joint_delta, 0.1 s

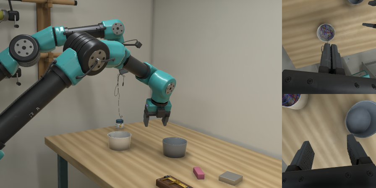R joints -3 41 72 1 54 -58, 759 -240 166, 22 36 -91, 86 -52 0, 70. L joints -31 54 37 -15 83 -6, 764 -37 358, 23 -17 -96, -58 -82 1, 1. Camera -269 -1138 521, 71 68 -17, 69 -72 3

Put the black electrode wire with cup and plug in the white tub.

L500500500500500500502
